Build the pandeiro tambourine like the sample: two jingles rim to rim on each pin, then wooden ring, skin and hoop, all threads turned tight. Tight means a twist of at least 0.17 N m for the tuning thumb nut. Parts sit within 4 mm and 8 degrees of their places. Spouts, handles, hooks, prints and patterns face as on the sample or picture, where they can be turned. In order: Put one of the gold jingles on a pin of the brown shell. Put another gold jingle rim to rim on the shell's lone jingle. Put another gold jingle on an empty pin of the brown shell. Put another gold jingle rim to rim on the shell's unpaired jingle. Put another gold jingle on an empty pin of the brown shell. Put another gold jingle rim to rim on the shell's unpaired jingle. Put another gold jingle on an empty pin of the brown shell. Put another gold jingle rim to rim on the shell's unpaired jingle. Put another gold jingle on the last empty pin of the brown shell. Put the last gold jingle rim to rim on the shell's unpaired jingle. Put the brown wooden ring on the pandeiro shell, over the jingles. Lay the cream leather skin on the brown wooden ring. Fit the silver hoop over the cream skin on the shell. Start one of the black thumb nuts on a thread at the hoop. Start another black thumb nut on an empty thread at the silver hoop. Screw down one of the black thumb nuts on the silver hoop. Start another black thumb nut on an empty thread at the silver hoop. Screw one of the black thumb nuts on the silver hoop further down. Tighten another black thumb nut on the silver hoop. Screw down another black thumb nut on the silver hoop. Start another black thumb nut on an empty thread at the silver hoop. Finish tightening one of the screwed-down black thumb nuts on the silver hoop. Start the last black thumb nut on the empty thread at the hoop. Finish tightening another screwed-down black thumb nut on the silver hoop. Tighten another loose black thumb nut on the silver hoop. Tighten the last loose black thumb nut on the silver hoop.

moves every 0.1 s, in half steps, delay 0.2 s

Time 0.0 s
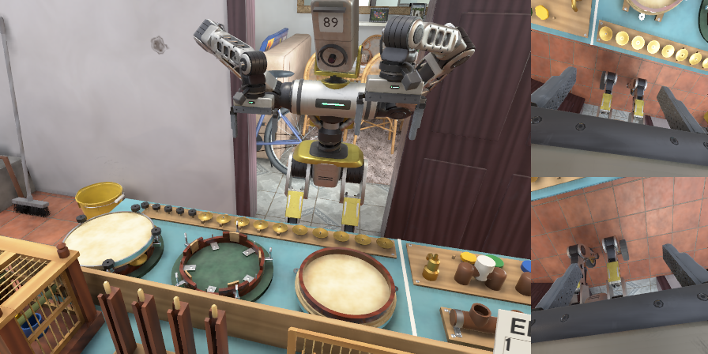C529 R490601481500600500402500521110e452535542 L567576426500600500402500521110e619535475

hold
R500496500 L500496500
R500484500e500484500 L500486500e500484500
R500470500e500468500 L500470500e500468500
R500456500e500458500 L500456500e500458500
R500448500e501456502 L500448500e496456502
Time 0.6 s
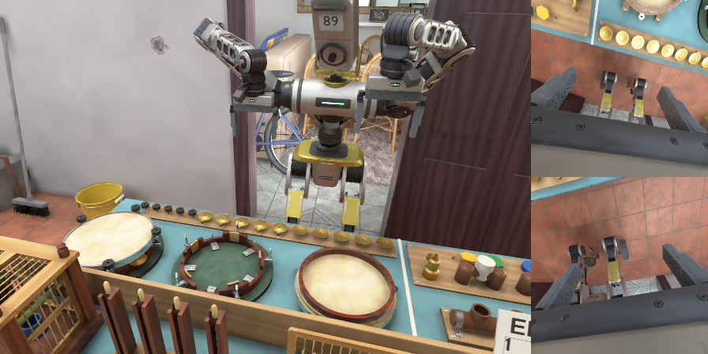C529 R490598481500600500402500521110e452534542 L567574426500600500402500521110e619534475

R500448500e501456502 L500448500e496456502
R500456500e501456502 L500454500e500458500
R500460500e500458500 L500460500e502458499
R500458500e500458500 L500460500e500458500
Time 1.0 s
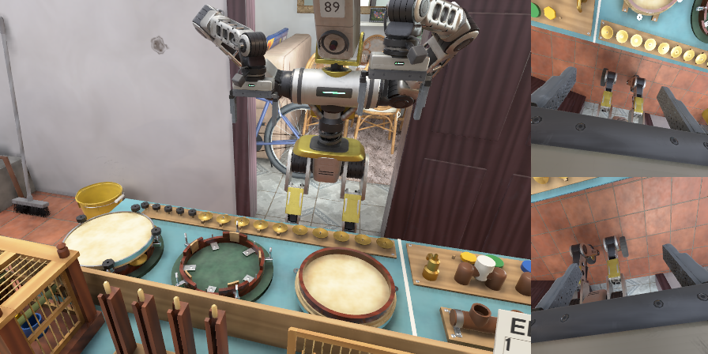C529 R490587481500600500402500521110e452525542 L567563426500600500402500521110e618524475

R500460500e500458500 L500460500e500458500
R500460500e500458500 L500460500e500458500
R500458500e500458500 L500458500e500458500
R500460500e500458500 L500458500e502458499
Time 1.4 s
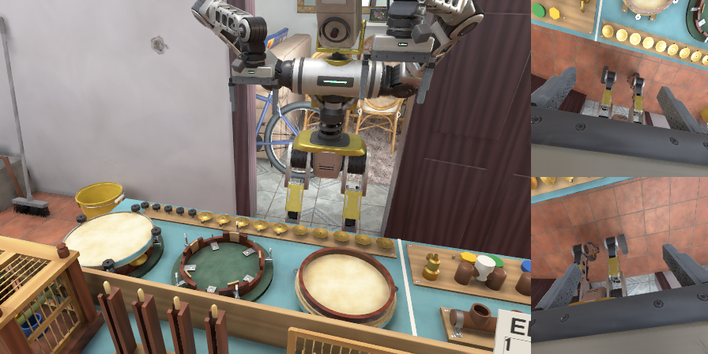C529 R490579481500600500402500521110e452516542 L567554426500600500402500521110e618516475

R500468500e498460496 L500466500e504460498
R500482500e498472496 L500482500e505470498
hold
hold
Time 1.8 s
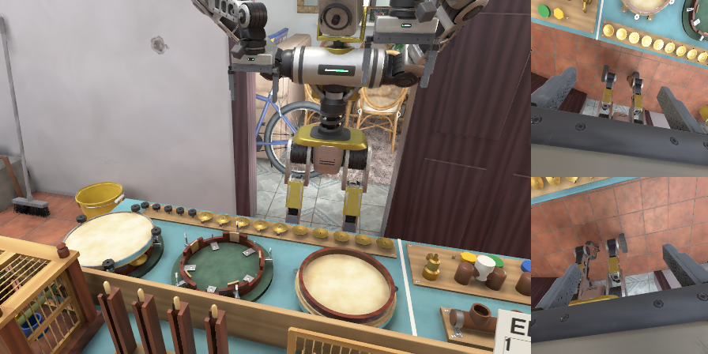C529 R490571481500600500402500521110e452507542 L567546426500600500402500521110e618507475

hold
hold
hold
B500500497
B500500489
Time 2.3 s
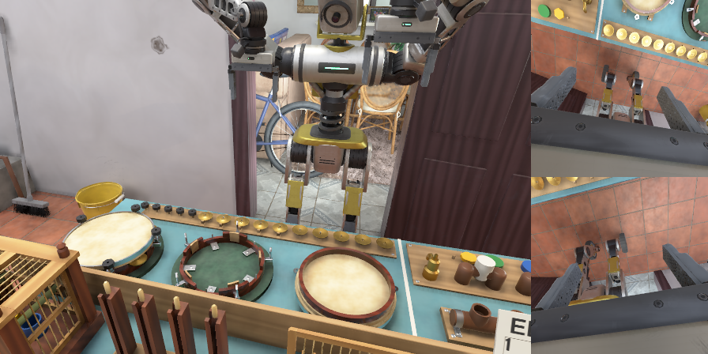C529 R490571481500600500402500521110e452505542 L567546426500600500402500521110e619505475

B500500476
B500500463
R498500501 B500500451
L497500499 B500500441
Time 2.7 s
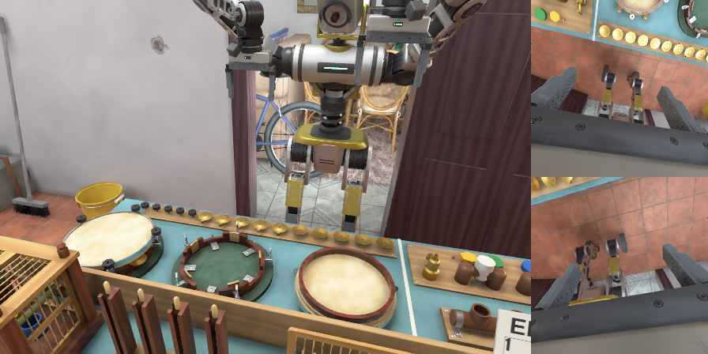C529 R487571485500600500403500526110e452505545 L561546426500600500403500526110e616505473

R499500503 B500500433
L498500501 B500500428
B500500424
B500500422
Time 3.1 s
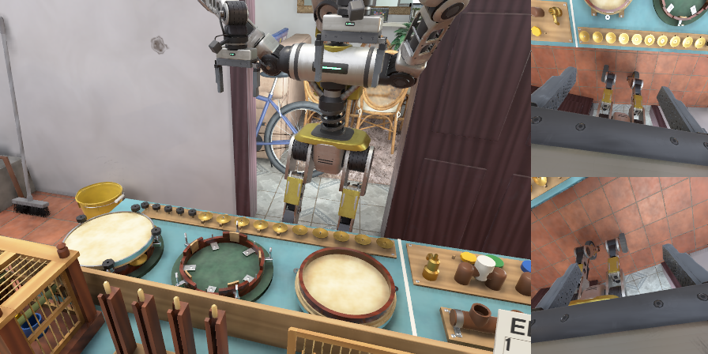C529 R476571500500600500410500543110e452505564 L538546428500600500410500543110e602505465

L499500501 B500500422
B500500426
B500500431
R500498500 B500500438
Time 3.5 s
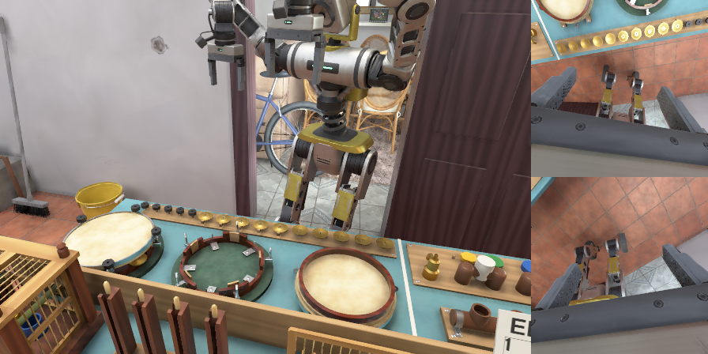C529 R466571521500600500422500562110e457505589 L510546437500600500422500562110e581505458

B500500447
L501500498 B500500458
R501500498 L502500497 B500500470
B500500482
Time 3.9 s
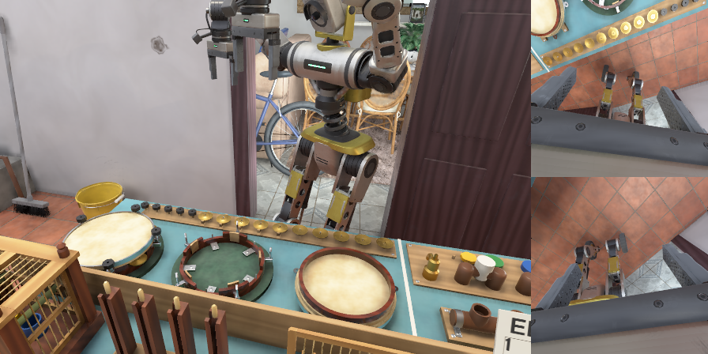C529 R462571538500600500434500575110e466505608 L491546448500600500434500575110e563505456

L503500499 B502500494
R499500497 L503500499 B510500500
B523500501
B537500500
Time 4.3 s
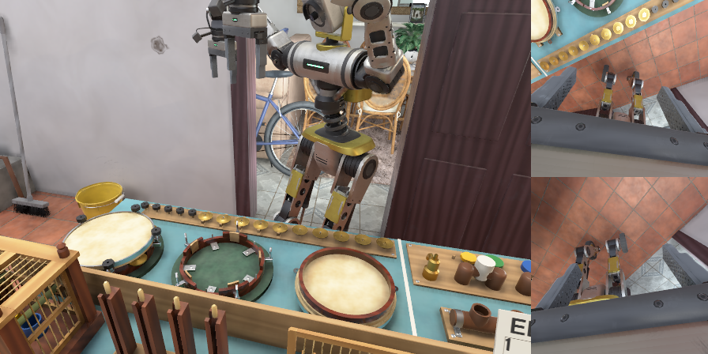C529 R461571542500600500437500578110e469505613 L486546451500600500437500578110e557505456

B548500500
B557500500
B562500500
B564500501
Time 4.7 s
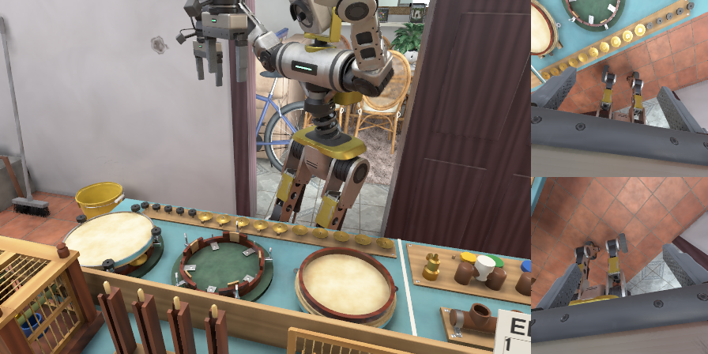C529 R448571531500600500437500578110e459505604 L474546440500600500437500578110e547505447

B563500501
B558500500
B550500500
B540500500
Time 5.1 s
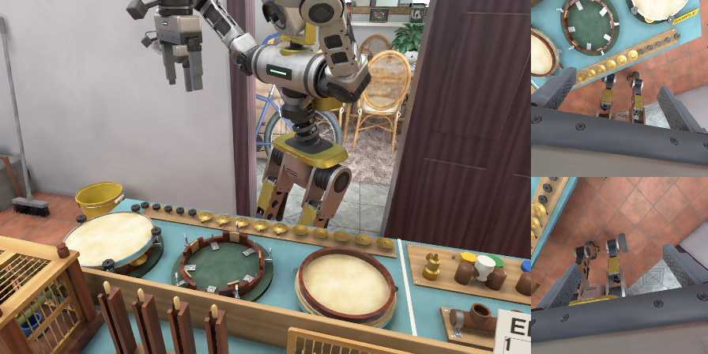C529 R427571514500600500437500578110e438505587 L453546423500600500437500578110e526505430

B528500500
B515500500
B504500504
B501500513
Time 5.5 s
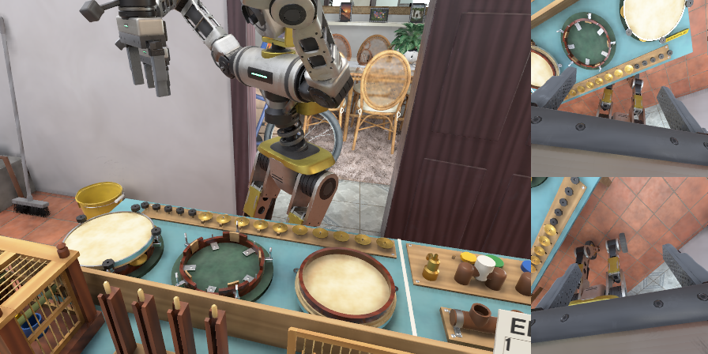C529 R415571504500600500437500578110e424505576 L440547413500600500437500578110e512505419

B503500526
L500500496 B506500539
R498502495 B509500551
B511501561
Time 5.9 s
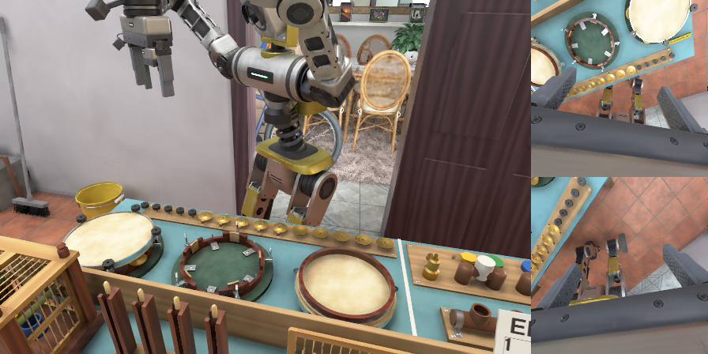C529 R415571498500600500433500574110e420505571 L445546409500600500433500574110e514505418

L503500499 B512501568
B512501574
B512501577
B513501577
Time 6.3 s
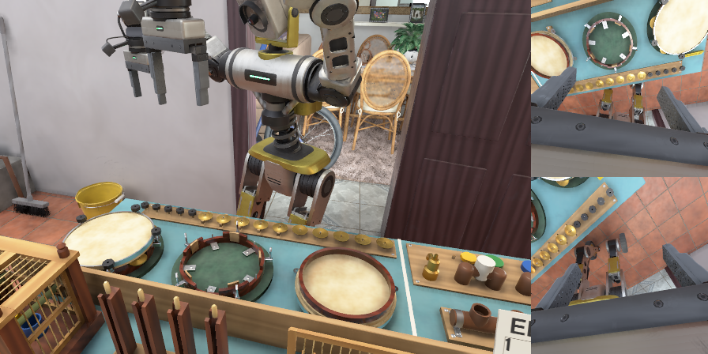C529 R416571476500600500420500561110e409505551 L463546394500600500421500561110e528505416

B513501575
B512500571
B510500565
B509501556
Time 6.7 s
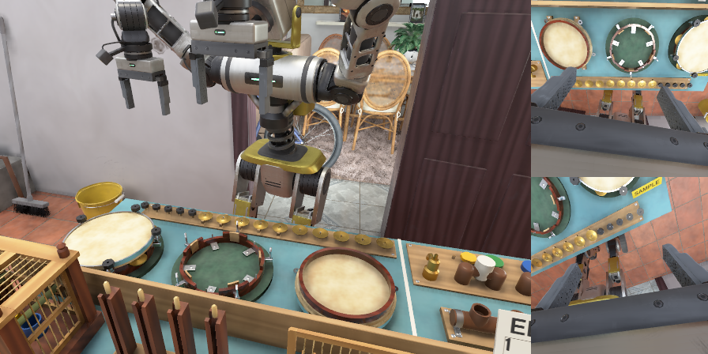C529 R424571451500600500409500541110e400505522 L488546381500600500409500541110e547505418

B507501546
B505500534
R499500503 L498500501 B503500521
hold
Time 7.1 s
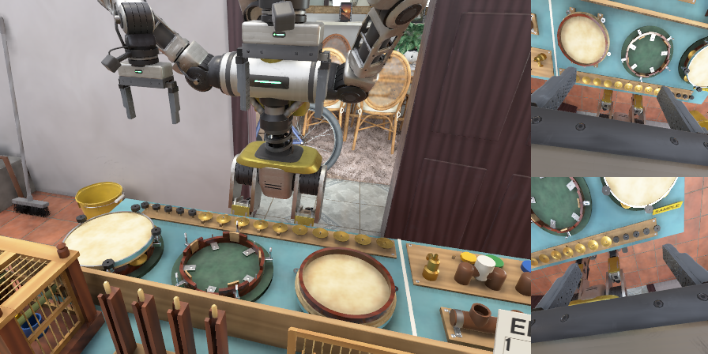C529 R432571435500600500404500526110e397505499 L507546376500600500404500526110e560505422

L496500500
R498500501
hold
hold
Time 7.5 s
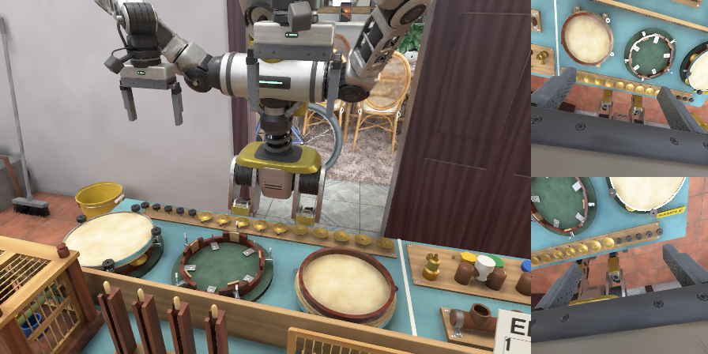C529 R434571433500600500403500524110e397505495 L509546376500600500403500524110e562505423

hold
E502503
E512520
E529547
E543571
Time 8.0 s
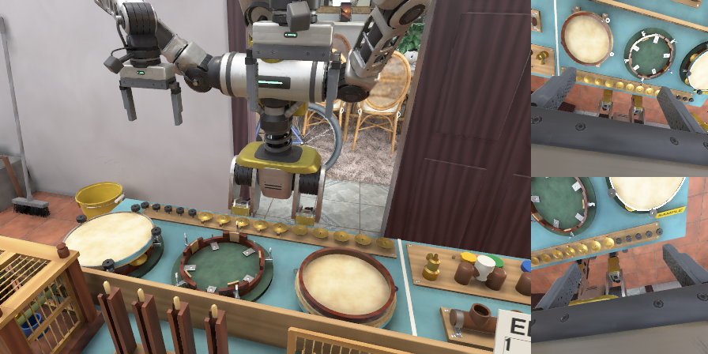C529 R434571433500600500403500524110e397505495 L509546376500600500403500524110e562505423

E546576
E535559
hold
hold
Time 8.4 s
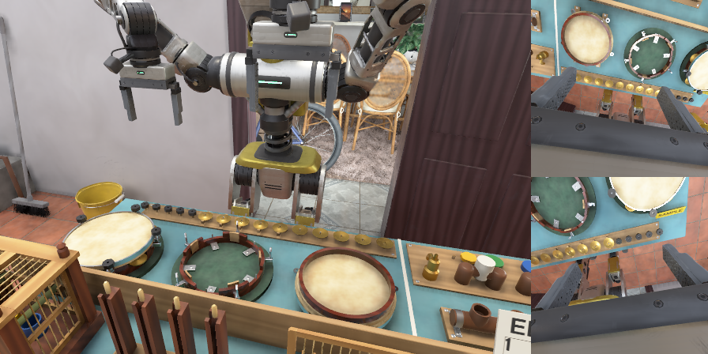C529 R434571433500600500403500524110e397505495 L509546376500600500403500524110e562505423

hold
hold
hold
hold
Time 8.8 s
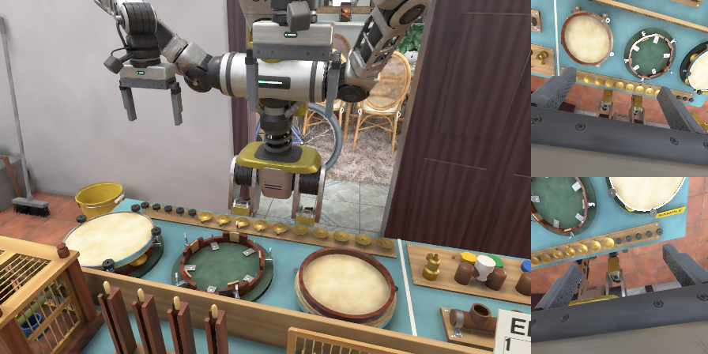C529 R434571433500600500403500524110e397505495 L509546376500600500403500524110e562505423

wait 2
R497500495496498501500
R491500488492496502500
R485500481488492503500
R481498474484490504500e497502511
R475498467479486505500e496502516
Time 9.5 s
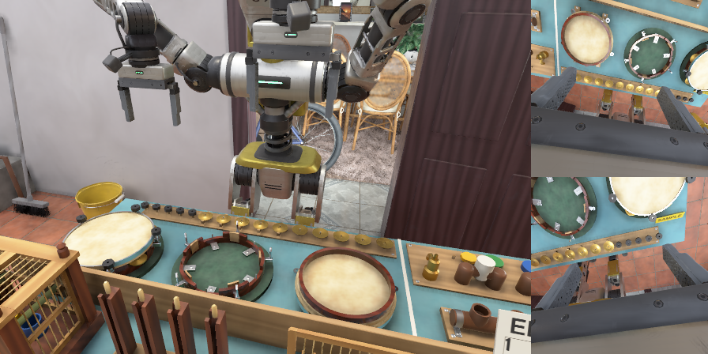C529 R432571432499600496402500522110e397506495 L509546376500600500403500524110e562505423

R470494462475484508500e492506518
R465490457471480509500e490508519
R461486450468476512500e489510521
R458482447465472517500e489512523
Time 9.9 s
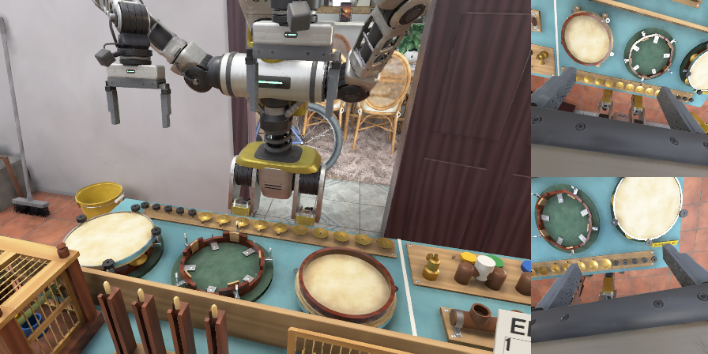C529 R427570425496598480401498512110e395507498 L509546376500600500403500524110e562505423

R455476443462468522500e488516526
R454470441459466525500e486516526
R455462443458462529500e484518529
R457454445457458535500e485522531
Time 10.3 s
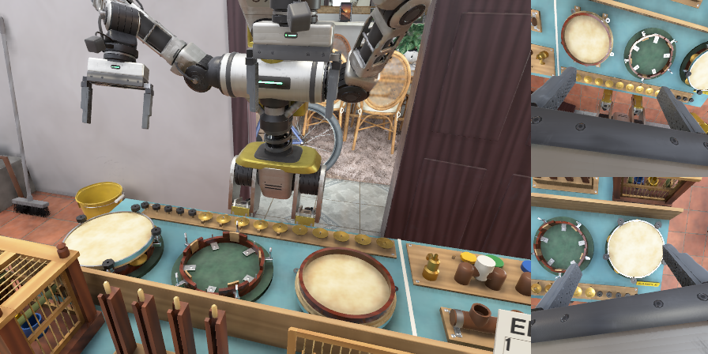C529 R418566413491588454401485492110e393509503 L509546376500600500403500524110e562505423

R460450448457456542500e485526531
R466444453454456549500e485526531
R476440461454452555500e484528529
R486438468455450559500e483532529
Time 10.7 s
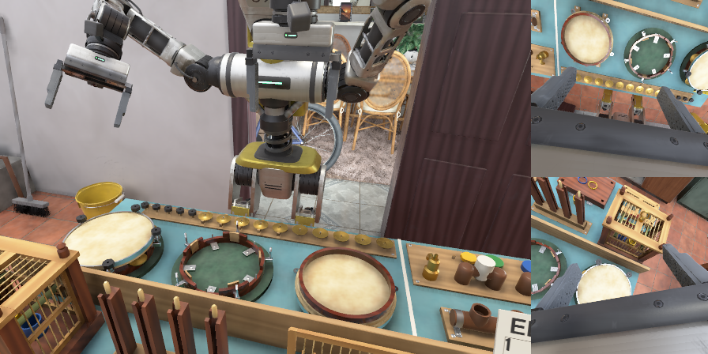C529 R409556401489566426416454472110e390514509 L509546376500600500403500524110e562505423

R496438476456450565500e482536527
R508442484456450571500e484538525
R523448494455450575500e483542523
R536456503454450580500e483546521
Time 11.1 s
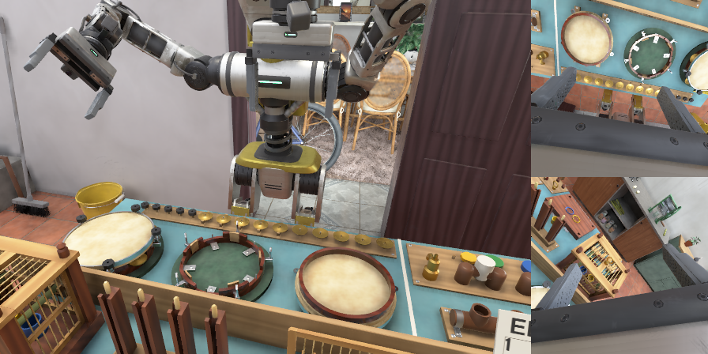C529 R407543395498534406458414470110e386520515 L509546376500600500403500524110e562505423

R547468515454450581500
R560482524453450584500
R570496534451450586500
R577514543452448588500
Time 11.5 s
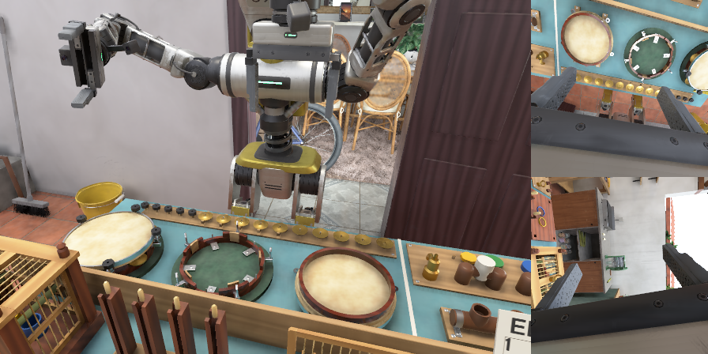C529 R415535397522507403521402498110e383529519 L509546376500600500403500524110e562505423

R582530549450448589500
R584546557450446587500
R581562562449446585500e488550495
R575576568447444585500e490550492
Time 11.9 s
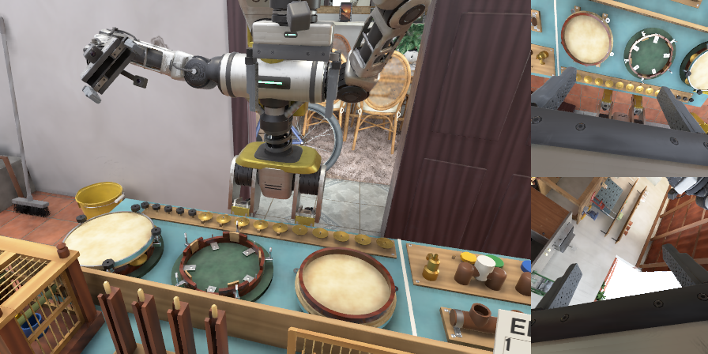C529 R432539406556499417567441546110e380540521 L509546376500600500403500524110e562505423

R567590570447442583500e491550488
R557600570450440579500e492546485
R544606569451438576500
R532610568452438574500
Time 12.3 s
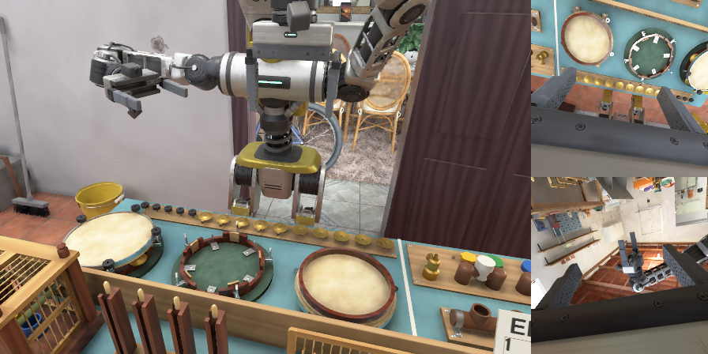C529 R447555420582515445555508583110e378550519 L509546376500600500403500524110e562505423

R516612564454436571500e495538479
R502610557457436566500e498534474
R489604548462436563500e497532472
R479598540466438560500
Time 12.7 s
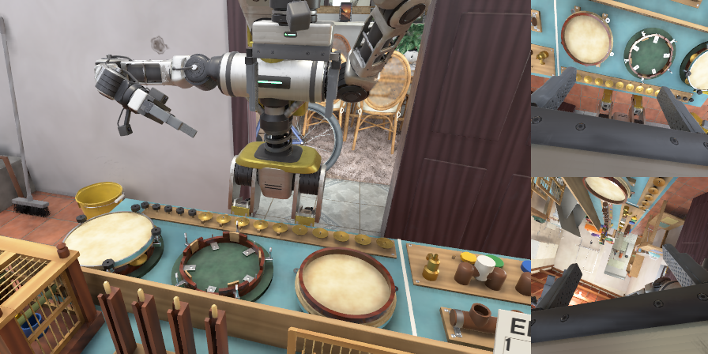C529 R453579434585546473497554584110e377559515 L509546376500600500403500524110e562505423

R469590533469440557500
R461580526472442554500
R457570519478446551500e502520468
R455558511481450548500e501514471
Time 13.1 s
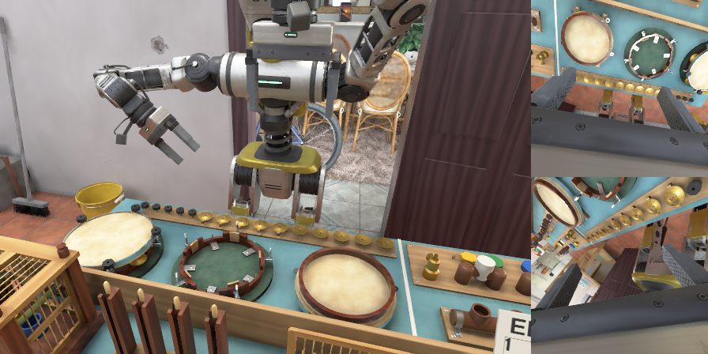C529 R448599442565575493439558554110e377565510 L509546376500600500403500524110e562505423

R454548505484452545500e501514471
R453540503486456543500
R454532499489462538500
R460522496492466533500
